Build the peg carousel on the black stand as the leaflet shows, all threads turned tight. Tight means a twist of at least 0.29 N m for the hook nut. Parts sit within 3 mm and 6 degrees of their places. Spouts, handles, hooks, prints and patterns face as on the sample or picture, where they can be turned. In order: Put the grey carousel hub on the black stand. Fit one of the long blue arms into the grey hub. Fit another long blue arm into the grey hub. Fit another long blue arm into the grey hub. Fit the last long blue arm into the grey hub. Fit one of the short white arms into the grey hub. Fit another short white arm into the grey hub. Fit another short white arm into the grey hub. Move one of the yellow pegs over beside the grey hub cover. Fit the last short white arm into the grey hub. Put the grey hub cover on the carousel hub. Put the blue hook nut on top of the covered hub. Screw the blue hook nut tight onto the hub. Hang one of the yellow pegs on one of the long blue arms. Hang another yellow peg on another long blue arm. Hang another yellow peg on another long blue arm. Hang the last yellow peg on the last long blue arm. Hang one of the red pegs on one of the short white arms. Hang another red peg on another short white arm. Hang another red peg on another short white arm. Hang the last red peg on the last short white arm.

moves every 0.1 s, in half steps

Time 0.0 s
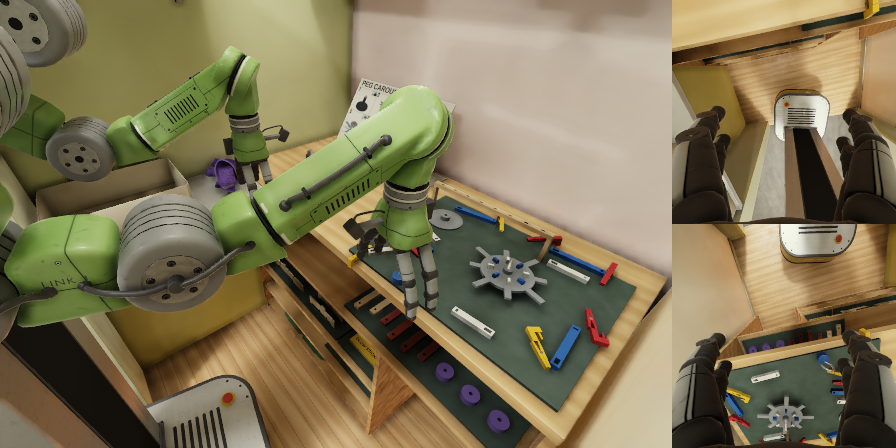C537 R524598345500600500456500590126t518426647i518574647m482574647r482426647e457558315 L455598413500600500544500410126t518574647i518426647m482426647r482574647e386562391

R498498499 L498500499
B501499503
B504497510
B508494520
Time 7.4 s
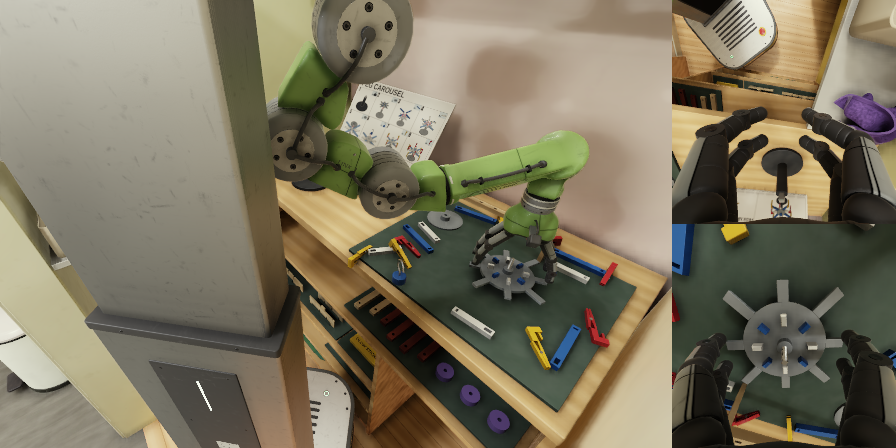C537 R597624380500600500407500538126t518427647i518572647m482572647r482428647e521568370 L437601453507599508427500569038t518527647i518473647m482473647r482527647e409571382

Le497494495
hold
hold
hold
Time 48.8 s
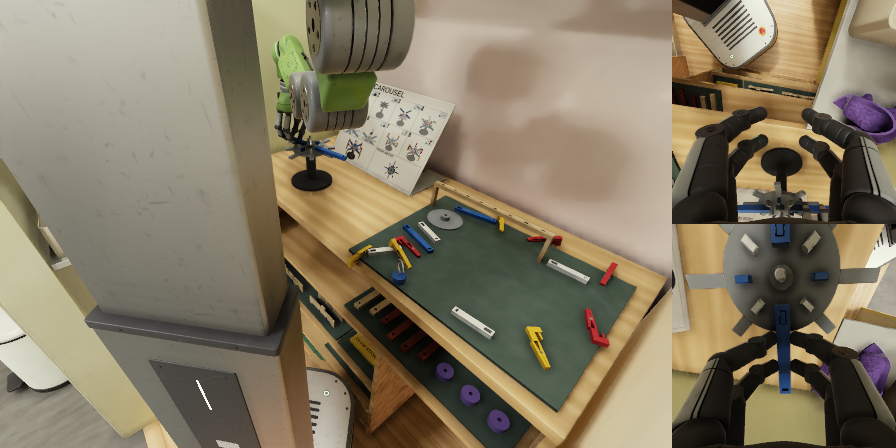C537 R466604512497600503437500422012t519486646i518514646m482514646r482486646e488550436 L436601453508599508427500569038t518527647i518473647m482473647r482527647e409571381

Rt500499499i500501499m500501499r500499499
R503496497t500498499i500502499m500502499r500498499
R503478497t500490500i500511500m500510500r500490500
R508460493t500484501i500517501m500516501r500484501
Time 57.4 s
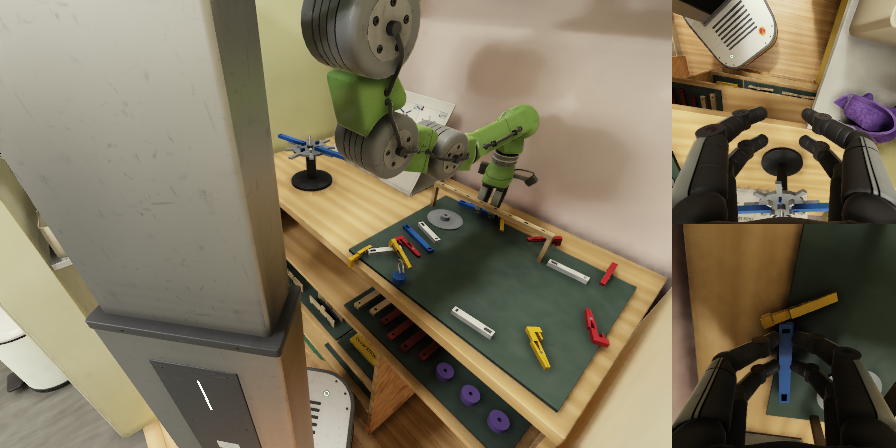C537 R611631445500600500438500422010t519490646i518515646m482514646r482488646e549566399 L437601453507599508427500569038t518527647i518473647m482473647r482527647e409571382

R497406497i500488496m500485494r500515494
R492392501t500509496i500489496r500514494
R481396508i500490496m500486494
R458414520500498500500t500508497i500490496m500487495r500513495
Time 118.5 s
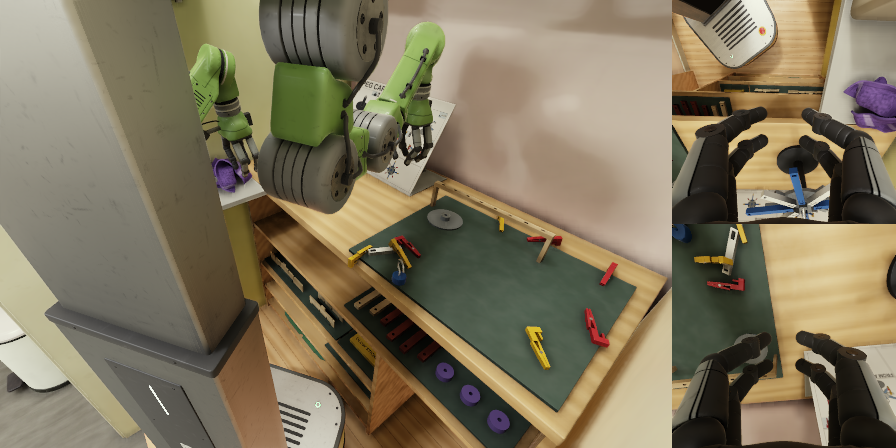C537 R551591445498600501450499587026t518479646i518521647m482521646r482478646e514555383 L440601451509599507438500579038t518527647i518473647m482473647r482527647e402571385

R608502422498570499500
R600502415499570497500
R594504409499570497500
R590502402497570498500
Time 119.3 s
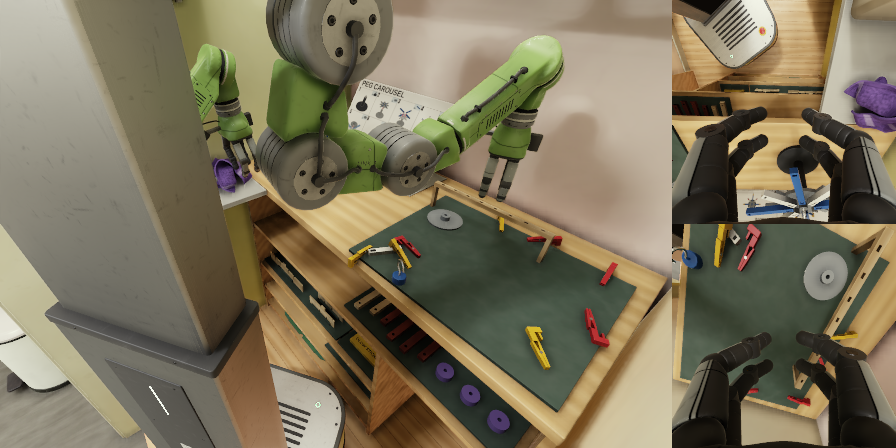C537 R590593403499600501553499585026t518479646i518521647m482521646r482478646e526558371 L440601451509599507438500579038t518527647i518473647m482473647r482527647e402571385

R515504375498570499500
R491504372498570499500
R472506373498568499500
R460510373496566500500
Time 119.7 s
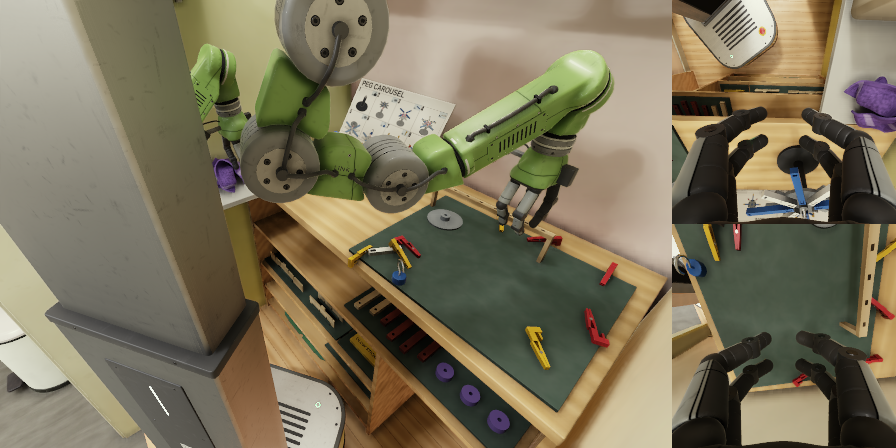C537 R590594376500600501588499547026t518479646i518521647m482521646r482478646e519560361 L440601451509599507438500579038t518527647i518473647m482473647r482527647e402571385

R457516378497562501500
R460526394497550501500
R466534415497534501500
R477536445497516501500e476520493
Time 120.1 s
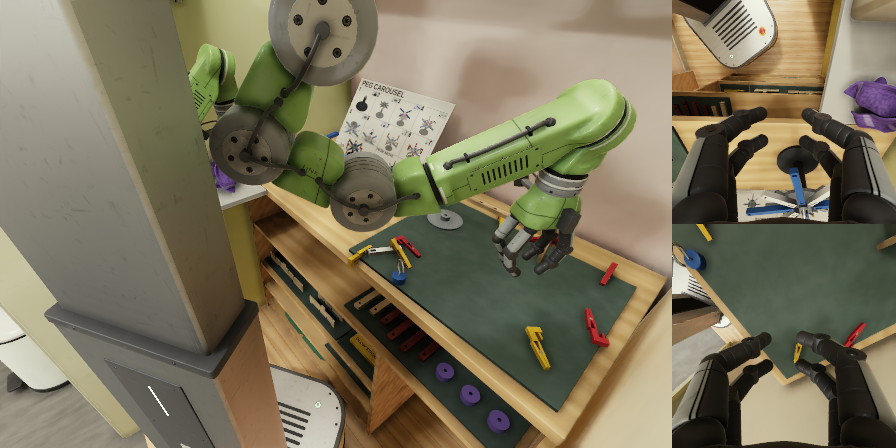C537 R582600352500600501599500510026t518479646i518521647m482521646r482478646e510565356 L440601451509599507438500579038t518527647i518473647m482473647r482527647e402571385

R488534470e483514497
R495526485e491510499
R495518493e496508500
R497510498500502500500e497504501
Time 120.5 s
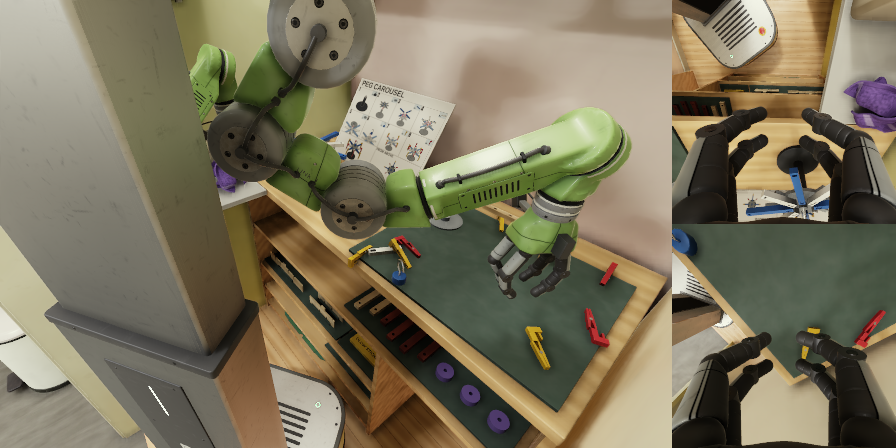C537 R580606348500600500600500509026t518479646i518521647m482521646r482478646e508567356 L440601451509599507438500579038t518527647i518473647m482473647r482527647e402571385

Re497500501
hold
hold
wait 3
R497498501
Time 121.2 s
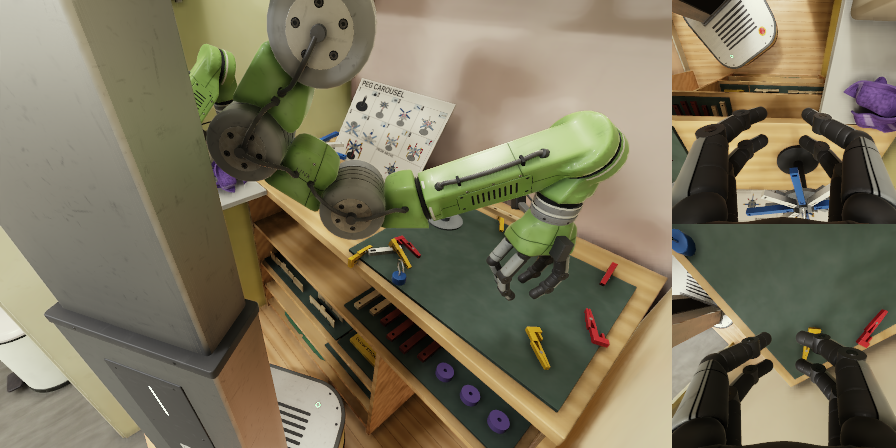C537 R580606348500600500600500508026t518479646i518521647m482521646r482478646e507567356 L440601451509599507438500579038t518527647i518473647m482473647r482527647e402571385

hold
hold
hold
B500502504
B499509516
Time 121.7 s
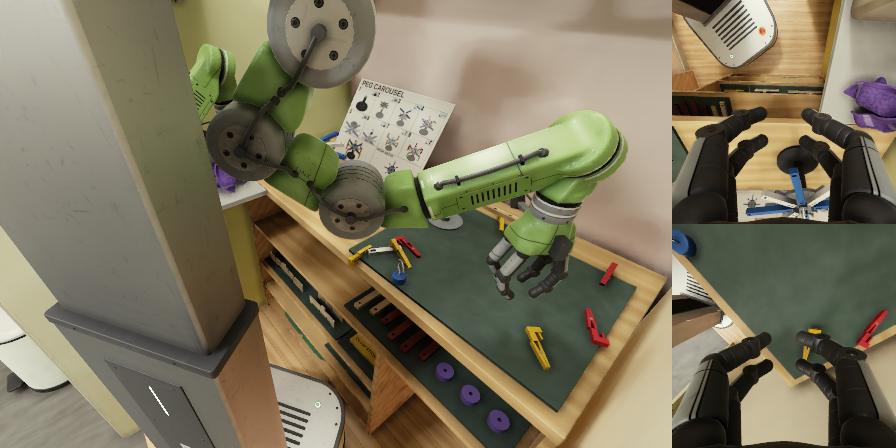C537 R580606349500600500600500508026t518479646i518521647m482521646r482478646e507567357 L440601451509599507438500579038t518527647i518473647m482473647r482527647e402571385

B497518532
B496526547
B495533558
B494537565
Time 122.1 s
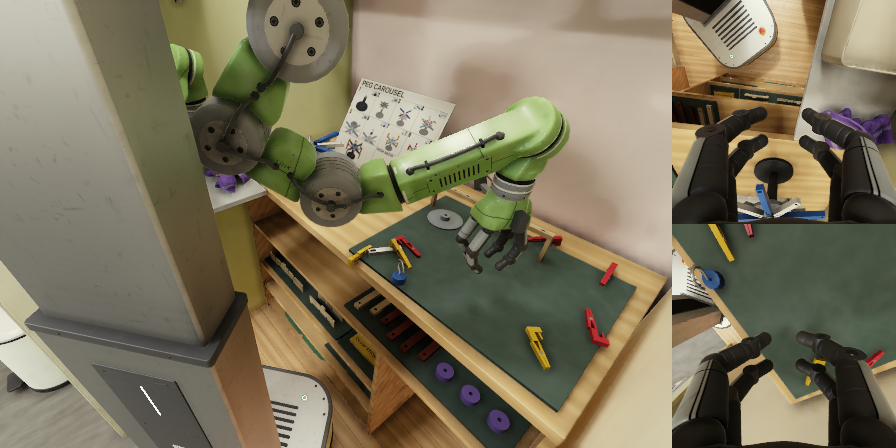C537 R569606368500600500598500521026t518479646i518521647m482521646r482478646e495567366 L417601451507599508428500570038t518527647i518473647m482473647r482527647e388571380

B493538568
B493537566
B494533559
B496526548
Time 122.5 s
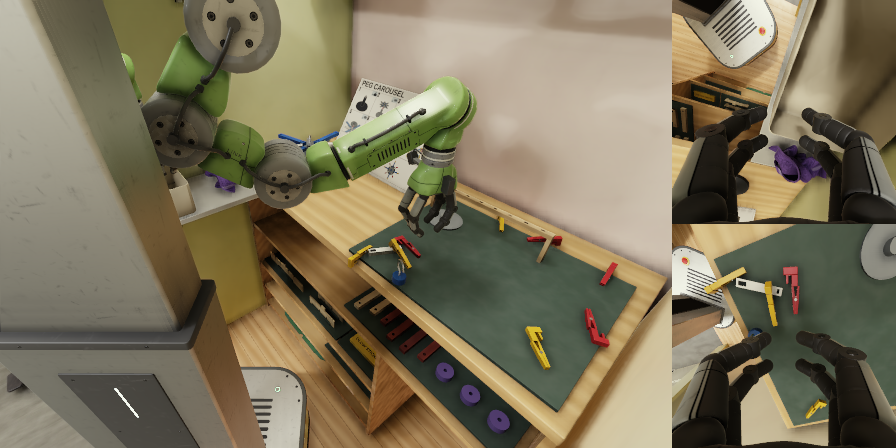C537 R546606394500600500592500540026t518479646i518521647m482521646r482478646e476567378 L381601446506599510416500554038t518527647i518473647m482473647r482527647e367571370

B497518534
B499509517
hold
hold
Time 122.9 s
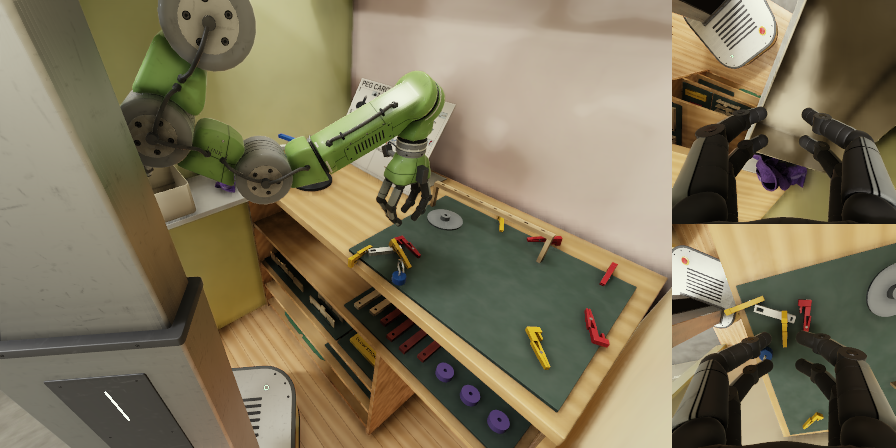C537 R539606401500600500589500546026t518479646i518521647m482521646r482478646e469567381 L370601442506599510413500549038t518527647i518473647m482473647r482527647e361571366

hold
hold
hold
R493498498i500499500
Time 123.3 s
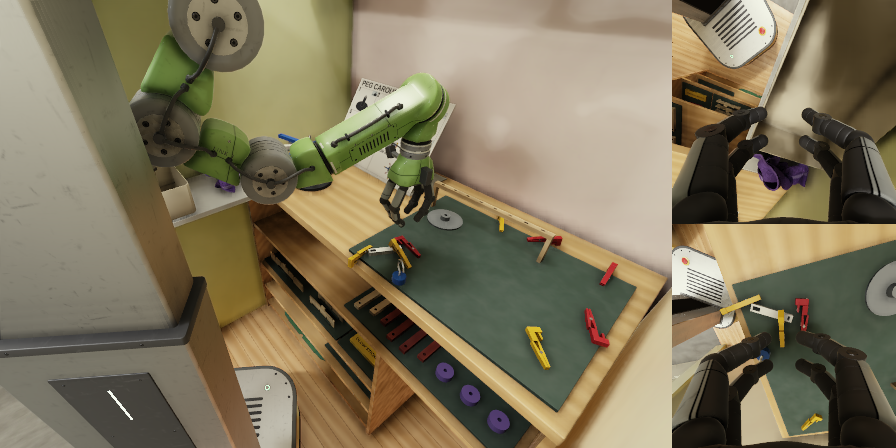C537 R540606401500600500589500546026t518479646i518521647m482521646r482478646e470567381 L371601442505599510413500549038t518527647i518473647m482473647r482527647e362571367

R496508498t500501500i500498500m500499500r500501500
R497522500t500509497i500487496m500488496r500512496
R496536501t500502500i500498500m500498500r500502500e488514497
R494544499502500499500t500506498i500491497m500492497r500509497e484514495
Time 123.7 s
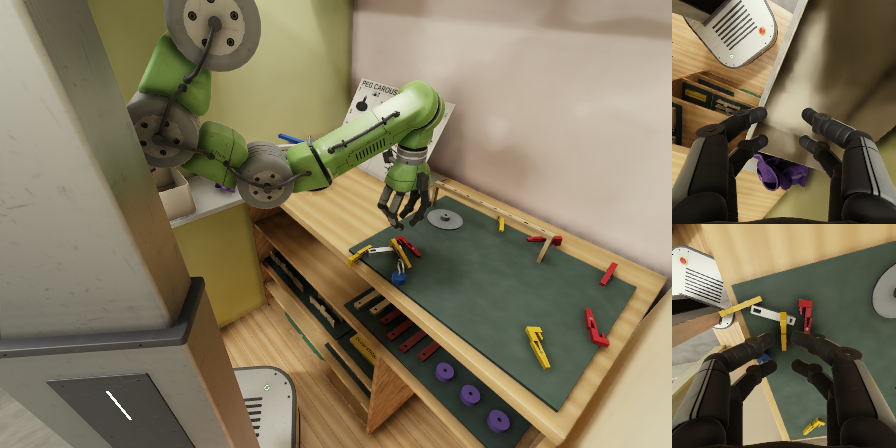C537 R539611401500600500589500546014t518484645i518514645m482515645r482485645e468570380 L371601442505599510413500549038t518527647i518473647m482473647r482527647e362571366

R494542499500498497500t500513495i500481491m500481492r500519492e485520496 Le500498500
R494534499500498497500t500499501i500503501m500502501r500498501
R494524499
R496518498t500491504m500511505
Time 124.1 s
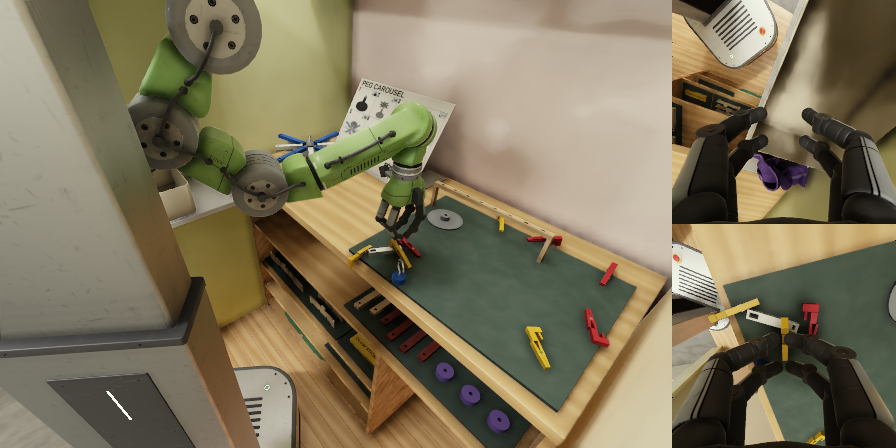C537 R538619402501600500588499547010t518486645i518512644m482512644r482488644e466574379 L371601442505599510413500549038t518527647i518473647m482473647r482527647e362571366

R497514500r500494502
R498510501
R500506500
Rm500501500
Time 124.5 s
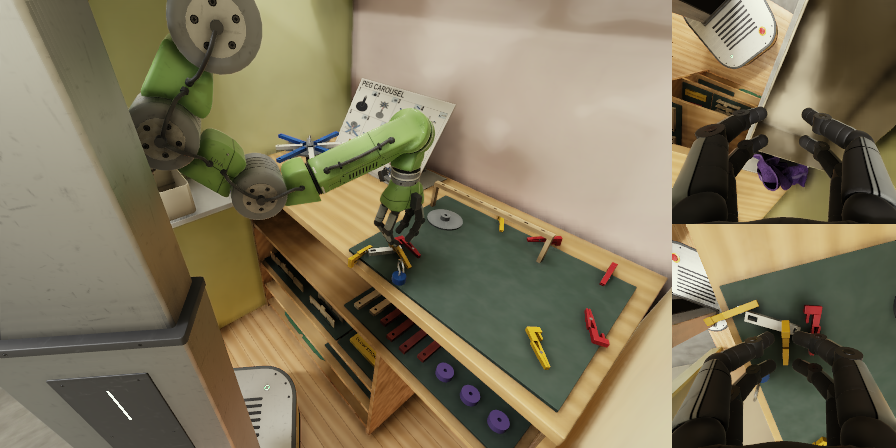C537 R538621402501600500588499547019t518482647i518518646m482517647r482482646e465575379 L371601442505599510413500549038t518527647i518473647m482473647r482527647e362571366

hold
hold
R499498498
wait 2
R502516499500502500500
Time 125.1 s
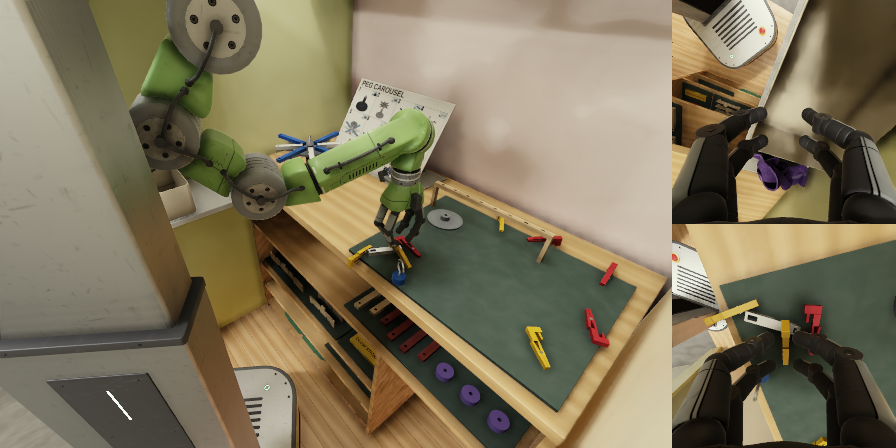C537 R538622402501600500589499547020t518482647i518518646m482518647r482482646e465575379 L371601442505599510413500549038t518527647i518473647m482473647r482527647e362571366

R504532499
R503532500501502502500
R500524500
R499514498
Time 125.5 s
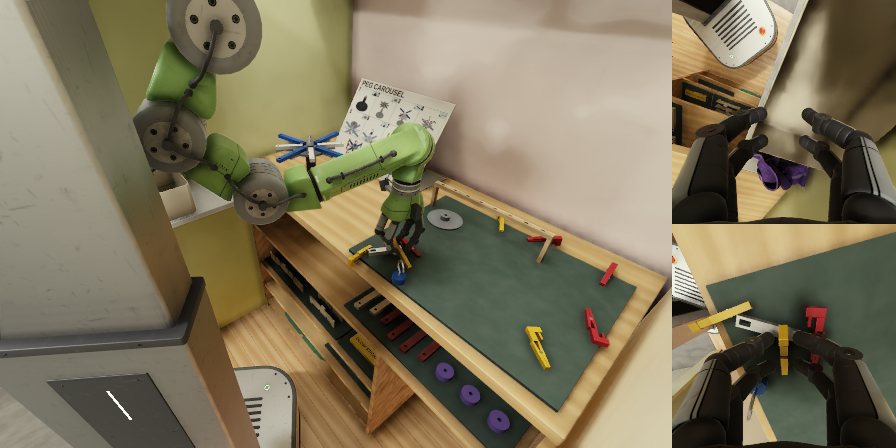C537 R538628402500600501589500545020t518482647i518518646m482518647r482482646e466578379 L371601442505599510413500549038t518527647i518473647m482473647r482527647e362571366

R499506498
hold
R499500498
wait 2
Rt500504500i500498500m500497500r500502500
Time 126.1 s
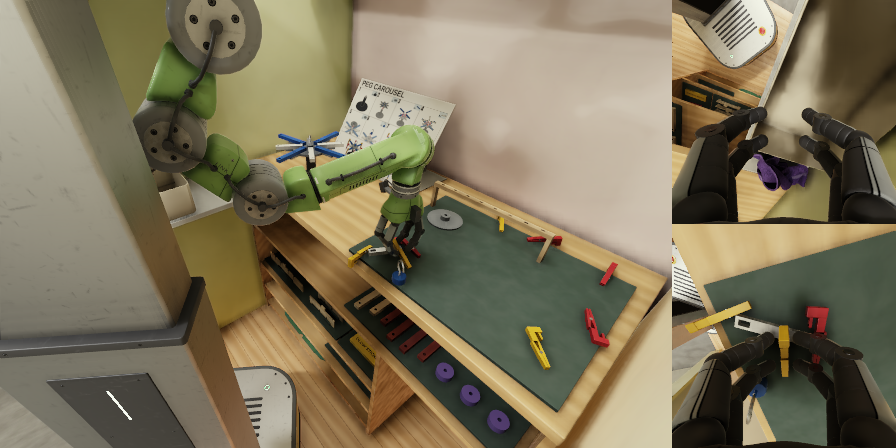C537 R538629402500600501589499545020t518482647i518518646m482518647r482482646e465578379 L371601442505599510413500549038t518527647i518473647m482473647r482527647e362571366

Rt500506500i500496500m500495500r500504500
hold
Rt500506500i500496500m500495500r500504500
Rt500506500i500496500m500495500r500504500
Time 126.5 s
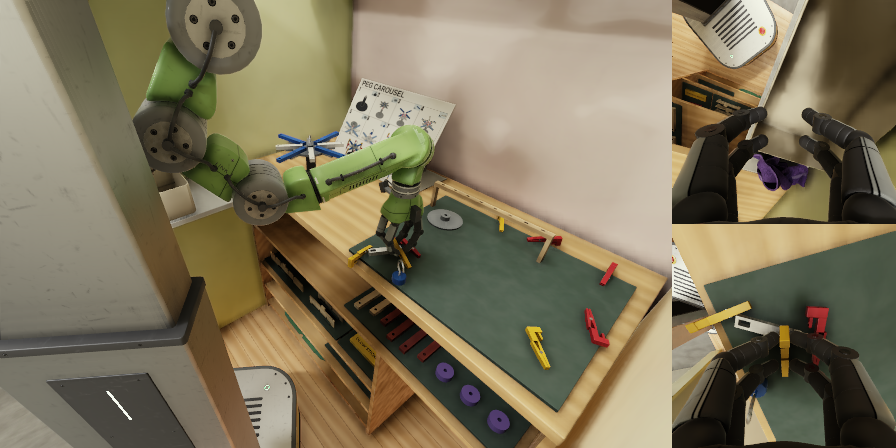C537 R538629402500600501589499545009t518489647i518514647m482513647r482486646e465578379 L371601442505599510413500549038t518527647i518473647m482473647r482527647e362571366

Rt500503500i500496500m500495500r500504500
Rt500500499i500501500m500495500r500504500
Rm500499500r500505500
Rt500506498i500495498m500496498r500503499
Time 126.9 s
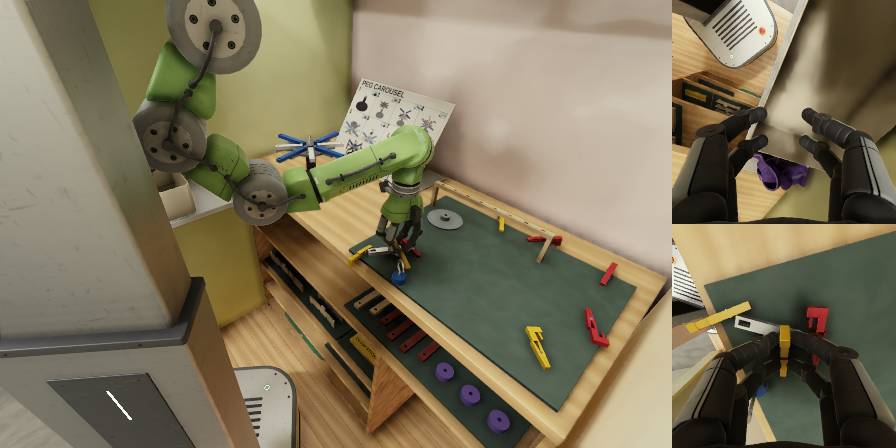C537 R538629402500600501589499545010t518489647i518515647m482511647r482489647e465578379 L371601442505599510413500549038t518527647i518473647m482473647r482527647e362571366

hold
Rt500505499
hold
Rr500503499
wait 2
